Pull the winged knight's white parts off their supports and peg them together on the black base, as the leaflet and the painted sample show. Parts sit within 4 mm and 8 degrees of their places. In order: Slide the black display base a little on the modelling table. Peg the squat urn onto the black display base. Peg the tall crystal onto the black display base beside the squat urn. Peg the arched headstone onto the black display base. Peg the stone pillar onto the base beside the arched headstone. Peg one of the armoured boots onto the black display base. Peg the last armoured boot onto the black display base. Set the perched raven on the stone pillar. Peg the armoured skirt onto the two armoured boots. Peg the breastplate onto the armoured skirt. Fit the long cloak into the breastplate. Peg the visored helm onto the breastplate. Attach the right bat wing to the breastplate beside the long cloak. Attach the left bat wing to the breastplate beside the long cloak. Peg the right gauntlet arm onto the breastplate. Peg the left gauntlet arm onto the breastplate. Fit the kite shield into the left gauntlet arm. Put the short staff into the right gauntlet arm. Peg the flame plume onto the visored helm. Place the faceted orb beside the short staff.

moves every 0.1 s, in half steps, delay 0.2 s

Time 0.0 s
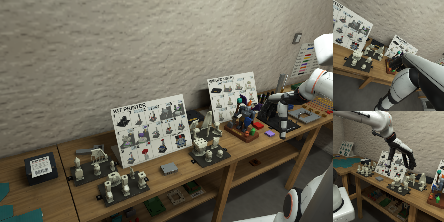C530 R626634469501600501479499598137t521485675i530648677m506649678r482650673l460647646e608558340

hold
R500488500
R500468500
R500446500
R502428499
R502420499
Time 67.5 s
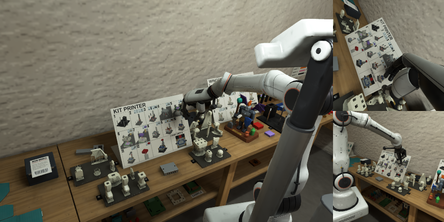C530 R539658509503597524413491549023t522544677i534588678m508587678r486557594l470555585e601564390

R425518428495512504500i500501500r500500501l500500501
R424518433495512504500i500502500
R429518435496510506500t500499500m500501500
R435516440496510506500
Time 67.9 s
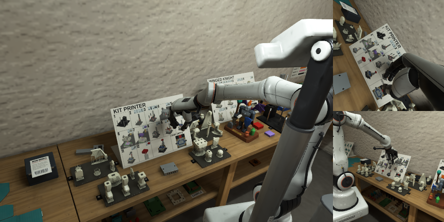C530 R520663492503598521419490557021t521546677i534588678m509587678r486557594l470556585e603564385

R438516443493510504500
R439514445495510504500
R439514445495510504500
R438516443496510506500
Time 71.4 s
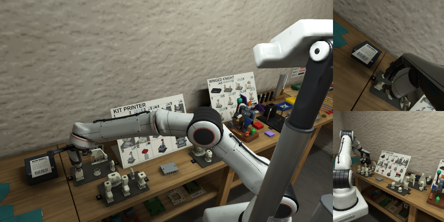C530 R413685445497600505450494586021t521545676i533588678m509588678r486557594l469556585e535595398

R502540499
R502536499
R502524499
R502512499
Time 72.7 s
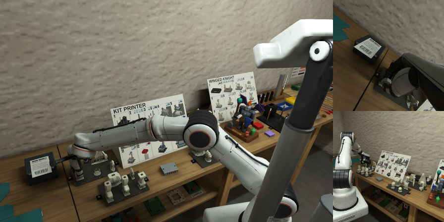C530 R413694445497600505450494586010t522550677i534582678m509582678r486557594l469556585e533598398

Rt501511496i499495498m499495497r500500497l501500497
Rt502519493i498492496m499492495r500500496l501501496
Rt502521492i498490496m499490495r500500496
Rt502520493r500500496l501501496
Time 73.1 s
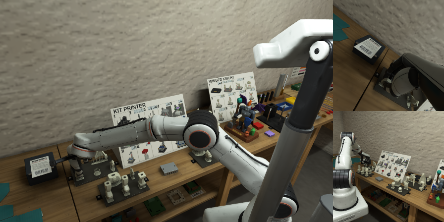C530 R413695445497600505450494586007t522552676i534580678m509581678r486557591l470556582e533598398

Rr500500496
Rr500501496l501501497
Rr500501496l500501497
hold
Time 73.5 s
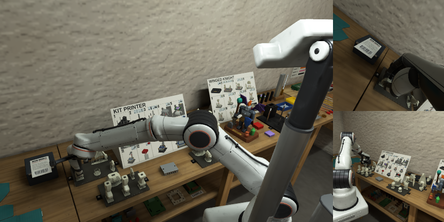C530 R413695445497600505450494586007t522553676i533580677m508580677r486558586l470557578e533598398

Rr500501496l500501497
hold
Rr499501497l500501497
R504494499
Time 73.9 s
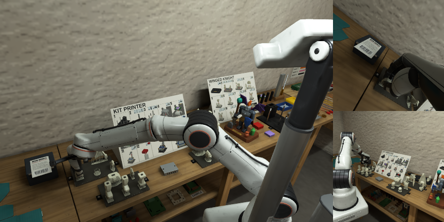C530 R413695445497600505450494586007t522553676i533580677m508580677r486559582l470559574e533598398

Rr499502498
hold
R502500499
hold
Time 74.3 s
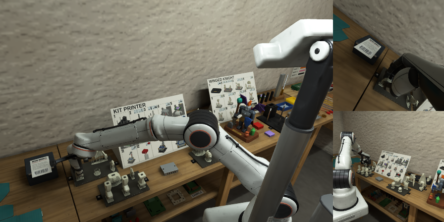C530 R413694445497600505450494586007t522553676i534580677m508580677r485560580l469559573e533598398

R502490499
R502476499
R502464499
R502458499
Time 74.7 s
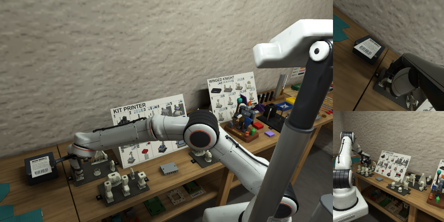C530 R413692445497600505450494586007t522553676i534580677m508580677r485560580l469559572e534598398

R502466499
hold
R502496499
hold
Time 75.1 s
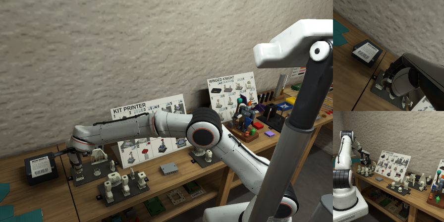C530 R413686445497600505450494586007t522553676i534580677m508580677r485560580l469559572e535596398

hold
R523488507
R546476516
R572466524
R588470529498498501500
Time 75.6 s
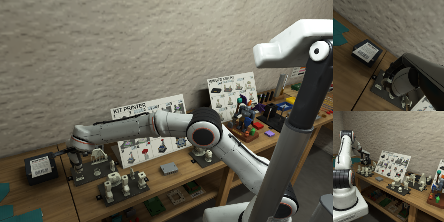C530 R416685446497600505450494586007t522553676i534580677m508580677r485560580l469559572e539592398

R600472534
R601472537
R598470540499498498500
R598470545
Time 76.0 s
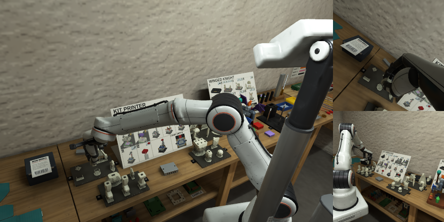C530 R437678454495600505449494586007t522553676i533580677m508580677r485560580l469559572e555579399

R595468548t501519494i498490497r500501499
R592468553501500497500
R587466557501498497500
R586466561
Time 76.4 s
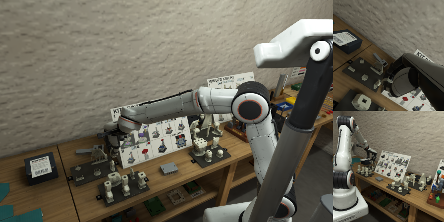C530 R455672463495600505448494585007t521553676i533580678m508580677r486561580l469559572e571571399

R585464564499498498500
R581466565
R580464568
R580464568
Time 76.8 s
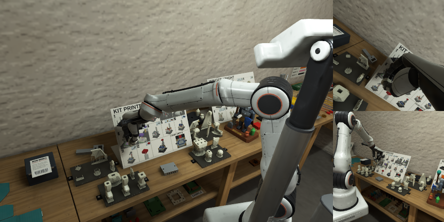C530 R474665476496600505446494584007t521552676i533580678m508580677r486561579l469559572e583567398

R580462568502498499500
R580464568
R581464570501498497500
R580464568499498498500
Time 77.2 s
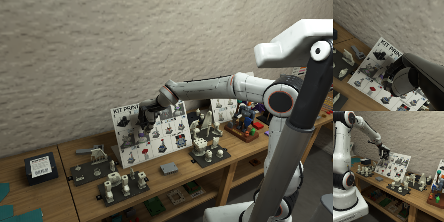C530 R493657493496600505445493584007t521552676i533580678m508580677r486561579l469559572e590565397

R580464568
R581464570502498499500
R576464569
R577464571502498499500
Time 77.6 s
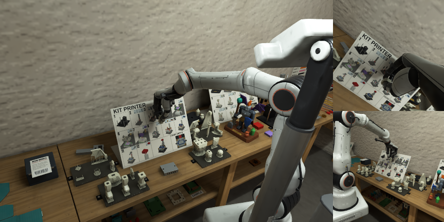C530 R508651507496600505445494583007t521552676i533580678m508580677r486561579l469559572e593565398

R574466574
R571468579501498497500
R566468581
R563468584500498500500
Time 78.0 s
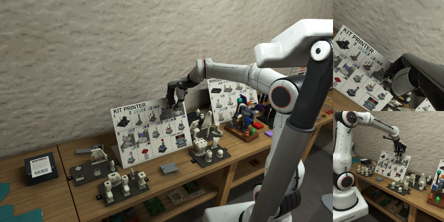C530 R526642525497600505443494582007t521552676i533580678m508580677r486561579l469559572e594566404

R559470586
R556474591502498499500
R551486593
R546504592
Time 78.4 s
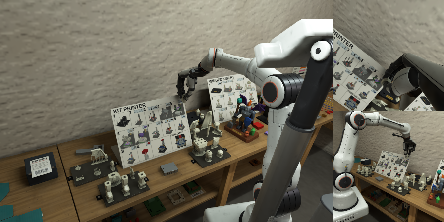C530 R537637542497600505442494581007t521552676i533580678m508580677r486561579l469559572e593571418

R540536579502500499500
R531568561
R522592539503498501500
R512602521
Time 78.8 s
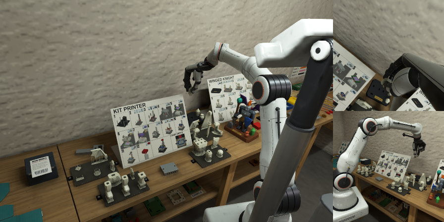C530 R546641560498600504441495581007t521552676i533580678m508580677r486561579l469559572e592579434

R504608505
R499608498502500499500
R501608496502498499500
R499604496
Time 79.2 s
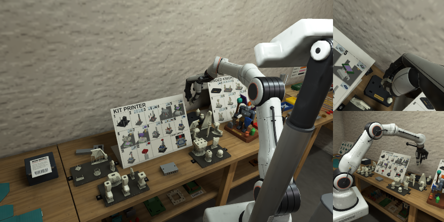C530 R549666565497600504440495580007t521552676i533580678m508580677r486561579l469559572e592582439

R501590496
R499572496
R501550496
R501532496
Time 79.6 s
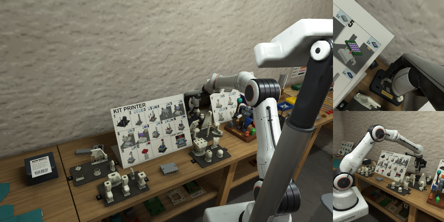C530 R549685565497600505439495579007t521552676i533580678m508580677r486561579l469559572e592586444

R501512497
hold
hold
hold
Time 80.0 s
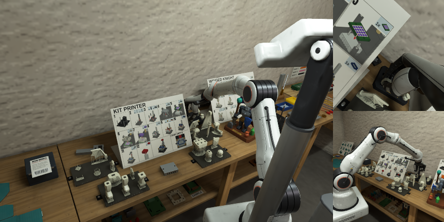C530 R549691565497600505439494579007t521552676i533580678m508580677r486561579l469559572e591587445

hold
R499498498
Rt501519493i498489496m500491496
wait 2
R499502498
R499506498501502502500
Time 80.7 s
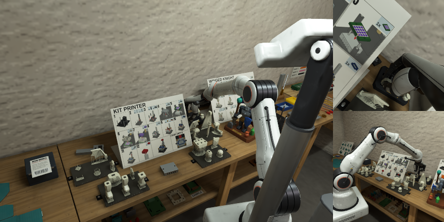C530 R548691565497600505439494579007t521552676i533580678m509581677r486561579l469559572e591587445

R499506498
R501504497
hold
R501500497
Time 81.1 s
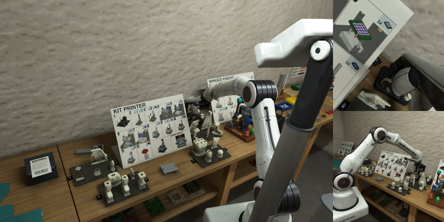C530 R548692565497600505440494580007t521552676i533580678m509581677r486561579l469559572e591588445

R502500499
hold
R502500499
R501500497
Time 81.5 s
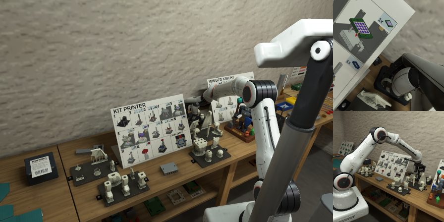C530 R548693565497600505440494580007t521552676i533580678m509581677r486561579l469559572e591588445

hold
R501500497
R499502498
R499504498
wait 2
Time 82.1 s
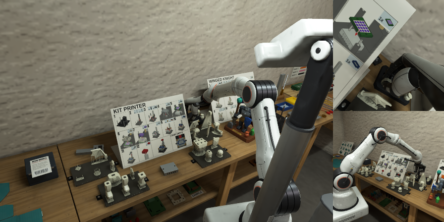C530 R548693565497600505440494580007t521552676i533580678m509580677r486561579l469559572e591588445

R499496498500502500500
R499492498501504502500
R502494499501504502500
R504496501
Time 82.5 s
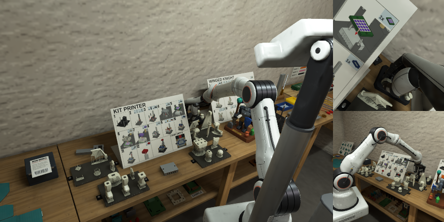C530 R548693565496600506442493581007t521552676i533580678m509581677r486561579l469559572e591588445

R503496501500494500500
R498496501500490500500
R497498499
R498500494500502500500
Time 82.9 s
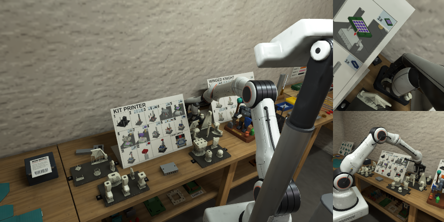C530 R548693565496600505439493579007t521552676i533580678m509580677r486561579l469559572e591588446

R500500494501510502500
R501498496501514502500
R502498495500512500500
R503500497
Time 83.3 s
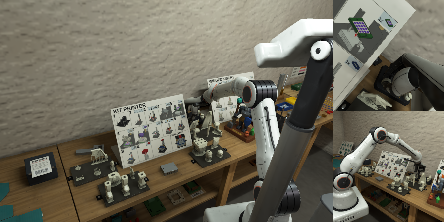C530 R548693565496600506444493582007t521552676i533580678m509581677r486561579l469559572e591587445

R504500501500498500500
R503498501498492501500
R500500500500492500500
R499502498500496500500
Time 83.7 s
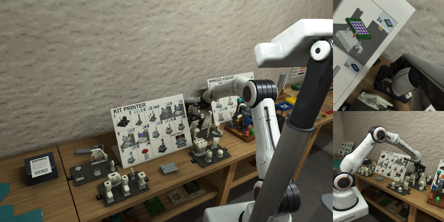C530 R548693565496600505443494582007t521552676i533580678m509581677r486561579l469559572e591587445

hold
R499500498
hold
hold
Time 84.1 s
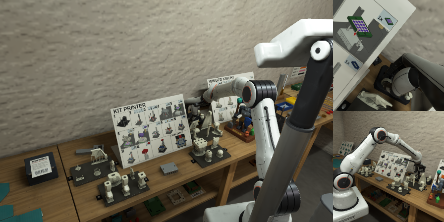C530 R548694565496600505442494581007t521552676i533580678m509581677r486561579l469559572e591588445

hold
R501504497
R501508497
R499512498
R499510498
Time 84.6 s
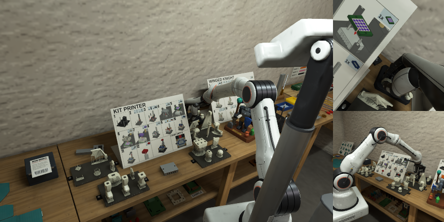C530 R548695565496600505442493581007t521552676i533580678m509581677r486561579l469559572e591588446

Rt503520493
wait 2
Rt501510497i499495498m500495498
R499500498t499500500i500499500m500499500
Rt500499500i500501500m500501500
Rt500499500i500502500m500502500
Rt500499500i500503500m500503500
